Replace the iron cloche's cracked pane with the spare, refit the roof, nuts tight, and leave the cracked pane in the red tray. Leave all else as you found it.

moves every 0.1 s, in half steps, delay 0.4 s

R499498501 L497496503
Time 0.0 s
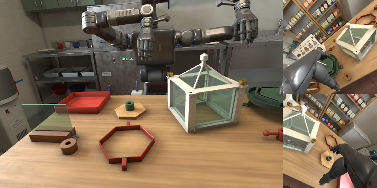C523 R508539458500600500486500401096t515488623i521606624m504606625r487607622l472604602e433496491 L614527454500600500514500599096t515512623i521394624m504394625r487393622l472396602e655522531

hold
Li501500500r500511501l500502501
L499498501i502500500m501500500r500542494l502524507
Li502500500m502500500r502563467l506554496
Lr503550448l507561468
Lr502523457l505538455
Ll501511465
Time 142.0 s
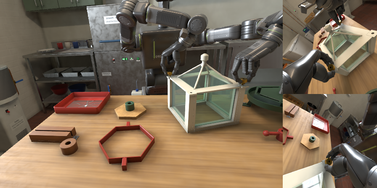C523 R530553433499600500416499554019t516530624i524564626m506564625r490543556l478542551e487488455 L590553394500600500600500503019t515470624i525437626m506436625r490458556l478458551e633517465

R500498503500408500500t500496500i500503499m500504500 L500498503500418500500t500505500i500495500m500496500r500500501l500500501e555478550
R497498503500396500500i500503499m500504500 L499496501500408500500t500503500i499495499m500496499r500500503l500502503
R497498503500392500500i500502500m500502500e461478511 L497496503500408500500t500502500i498496499m500498500r500501504l501503504
R496496501500394500500r500499502l500499501 L494496503500410500500i499499499r500501507l500501504
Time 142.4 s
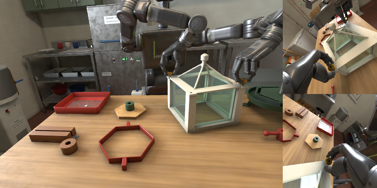C523 R530553434500600500408500540023t516528624i525567626m506566625r490543556l478542551e488487456 L591553394500600500599500517023t515472624i525434626m507434625r490458556l478458551e637515467

R496496501500392500500t499499500r500499504l500499504 L494498503500410500500i499501500l500500503
R497498503500394500500i499500499l500499503 L496498501500410500500r500500504l500500502
R497498503500396500500r500499506l501499505e419498507 L496498501500410500500r500500502l500500502e473444500
R499498501500398500500i499500500r500500504 L499496501500404500500i500501500r500500502
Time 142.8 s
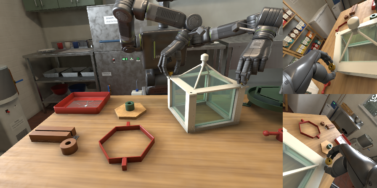C523 R530553434500600500406500466030t516525624i525570626m506570625r490543556l478541551e483483457 L591553394500600500568499574032t515476624i524428625m507429625r490459560l479461554e646510477

R499496501501396499500r500501503l500500503 L499496501500398500500l500500502
R497500503501400499500r500500502l500500502e399530509 L497496500500394500500e429456465
R496498501500404500500 L496498501500394500500l501501502
R497498503499408499500l501500501 L496496501500394500500
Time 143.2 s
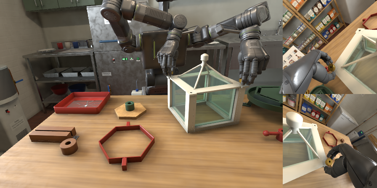C523 R530553434499600500452500412031t515524624i524570625m506570625r490541562l478540556e469482459 L591554394500600501513499599031t515476624i524430625m507430625r490460565l478460557e644500480

R499498501499408499500r500499501l501500501 L497498503501392499500e404486450
R499498501500410500500 L497498503501390499500
R497498500500410500500r500499501 L497498503501388499500
R500500500501420499500r500500501 L497500503501398501500e413528453
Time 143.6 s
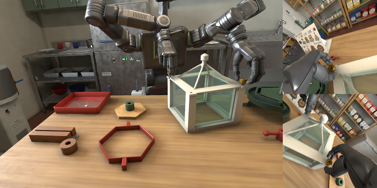C523 R530553434499600500510500401031t515524624i524570626m506570625r490541564l478540558e450486461 L591553394499600500453500588031t515476624i524430625m507430625r490460566l478461559e632491474

R500500500501432499500 L497500503501412501500
R501498501500456500500 L500498503500442500500
R501496501499480499500
L501498504
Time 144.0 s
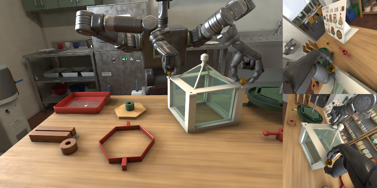C523 R530553434500600500572500431031t515524624i523570626m506570625r490540565l479540559e436496463 L591553394500600500403500524031t515476624i524430625m507430625r490460566l479461560e614490465

R501498504500500500500
hold
Rt500504500i500494500m501496500 Lt500496500i500504500m500505500
R500498500500502500500t500505500 L501498501500504500500i500505500
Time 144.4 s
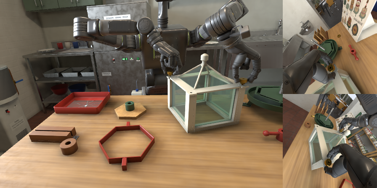C523 R530553433501600500587499452031t515524624i523570626m506570625r490540566l479540559e432502462 L590553394500600500400500490031t515476624i524430625m507430625r490460566l479461560e604495460

R500498503500506500500i500494500m500495500 L501498501500506500500t500496500i500505500m500506500
R500498503499506501500t500499500i500495500m500495500e504490502 L501496504500508500500t500497500i500505500m500506500
R501498501499512501500m500495500e504488502 L501498504500514500500t500499500i500501500m500501500
R501498501500522500500t500505499i500497499m500499499 L500498503500530500500t500494499i499502499m499503498r500500499l500500499
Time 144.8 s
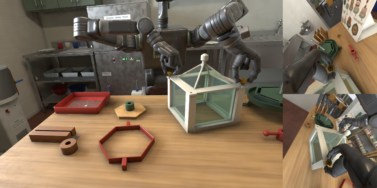C523 R530553434500600500587500451027t515526624i524567626m506568625r490540566l479540559e432503462 L590553394500600500400500491027t515474624i524432625m507432626r490460566l479461560e604495460

R500498503500540500500t501512497i499495498m500497498r500500497l500500498 L501498501500552500500t500489497i499504498m499504497r500500497l500500497e536482518
R500498503500562500500t502517495i499492497m499495497 L501496501500580500500t500487496i499506498m500505497l501500497
R501498504500580500500t502515496r500500497l501500497e547448497 L503496503500600500500t500487496i499507498m500506498r500500497e581476542
R503498503500590500500i498491497m500493497r500500497 L503496503499608501500t500487496m500507498r500500497l501499497
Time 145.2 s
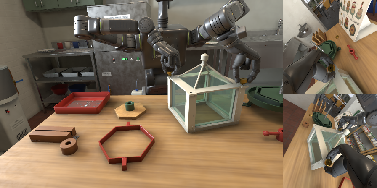C523 R530553433500600500584500446022t515525624i524562626m507563626r490540566l479540559e432501463 L590553394500600500400500499022t516473624i524436626m507436626r490460566l479461560e605494460

R503498503500592500500l501501498 L504496502499608501500t500486496i499508498e592500549
R501498501500592500500i498491497m500493498r500500497l500500498 L501496501499606501500r500500497l500500498
R501498501500594500500t503514496l500500498e595458488 L501496501499604501500t500485496i499507498r500500497l500500498
R501498501501598501500r500501497l500500498 L501496501499604501500l500500498
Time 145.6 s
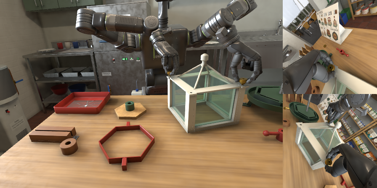C523 R530553434500600500553500415019t514529624i524562626m506563625r490540563l479540557e437494463 L590554394500600501415500553020t516471624i523436625m506436625r490460563l479461557e617490466

R501498504501600501500 L501496501499602501500r500499497l500499498e565544532
R501498504500602500500t504515496r500501498l500501498 L503496500499598501500
R501498504500604500500e595490493 L503496500500592500500
R501498504500606500500r500501498l500501498 L503496500500588500500t499486496r499499499l500499499
